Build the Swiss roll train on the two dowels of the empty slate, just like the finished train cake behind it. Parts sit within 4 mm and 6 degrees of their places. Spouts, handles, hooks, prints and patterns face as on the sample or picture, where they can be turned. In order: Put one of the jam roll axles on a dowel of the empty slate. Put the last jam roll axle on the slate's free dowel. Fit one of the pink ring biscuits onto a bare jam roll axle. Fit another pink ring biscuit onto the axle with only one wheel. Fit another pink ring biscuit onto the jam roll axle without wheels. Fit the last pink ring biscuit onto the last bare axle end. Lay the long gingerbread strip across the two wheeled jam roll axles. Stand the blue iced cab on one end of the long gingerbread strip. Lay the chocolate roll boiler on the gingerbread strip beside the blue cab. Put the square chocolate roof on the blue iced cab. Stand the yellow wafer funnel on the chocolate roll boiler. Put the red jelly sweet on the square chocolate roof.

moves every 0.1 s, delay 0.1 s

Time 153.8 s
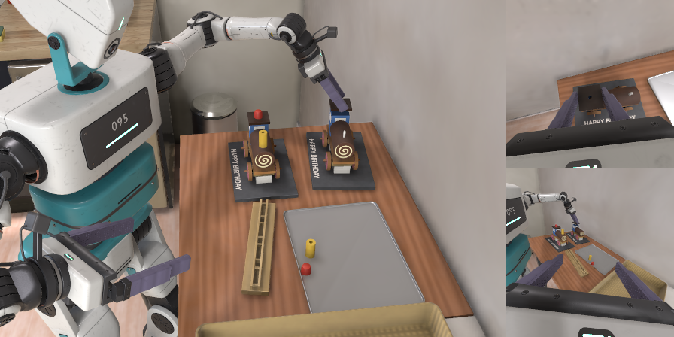C537 R461653405563535570575496435128e375688375 L560692581556583500500500400058e461653621

L500507500
L500506500
L500505500
L500504500500500500510
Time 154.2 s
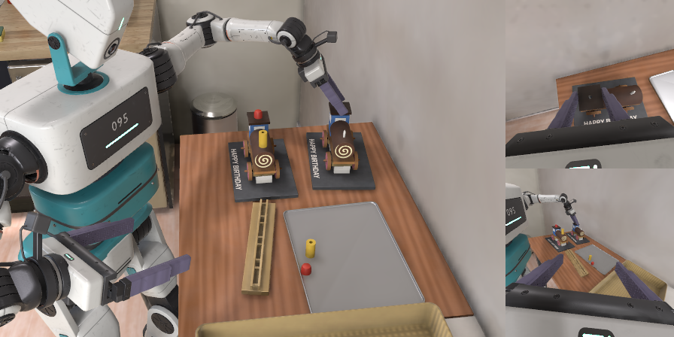C537 R461653405563535570575496435128e375688375 L560695581556583500500500400058e460653621

hold
hold
hold
hold
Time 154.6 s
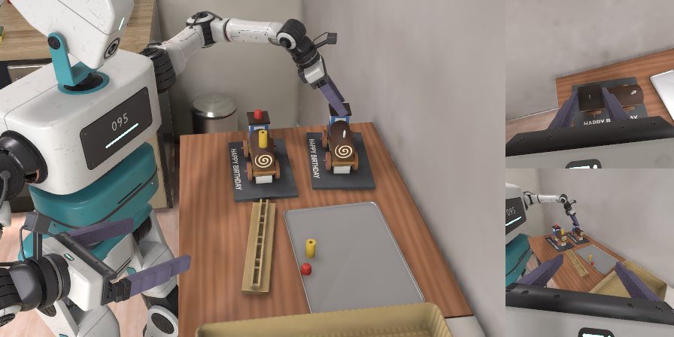C537 R461653405563535570575496435128e375688375 L560696581556583500500500400067e460653621

hold
hold
hold
L500495500
L499489498
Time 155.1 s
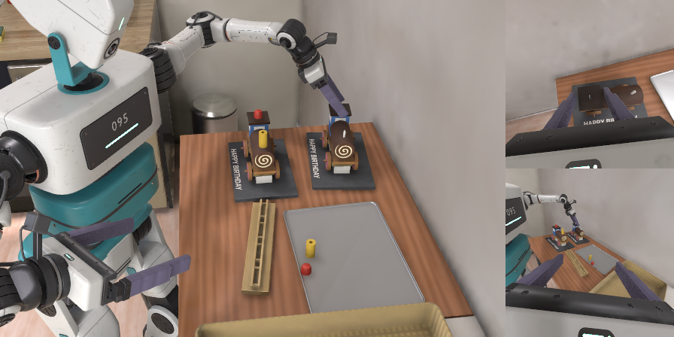C537 R461653405563535570575496435128e375688375 L560695581556583500500500400068e460653621

L497484491500501501500
L495482481500502502500
L492487467500504502500
L489496455501505503466
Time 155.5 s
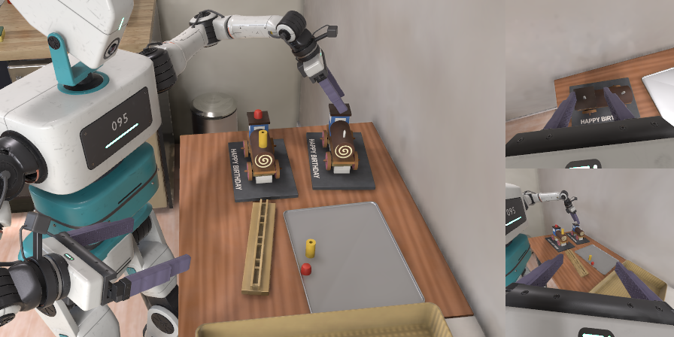C537 R461653406563535570575496435128e375688375 L559689575555584499498500400068e463652620

L487504450501505503500
L486508449501506503500
L486511450500506504500
L486512450500506504500
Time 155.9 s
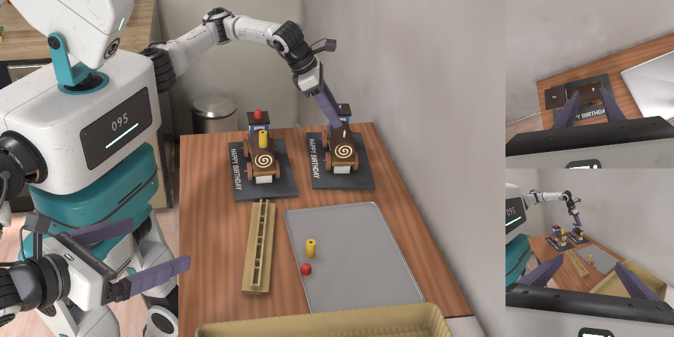C537 R461653406563535570575496435128e375688375 L552691551550586495488501401034e476648614

L486513450500506504500
L486513450500505503500e530490477
L487513450500505503500e531487472
L487513450500506503500
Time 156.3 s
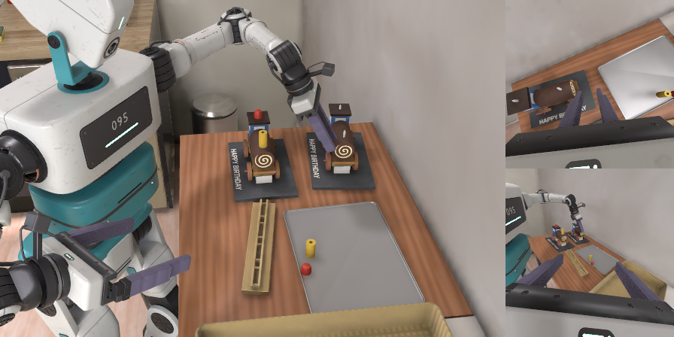C537 R461653405563535570575496434128e375688375 L546697529545589492481501402034e490643604

L487513450500506503500
L486513450500506504500
L487512451501506503500
L487512452501506503500
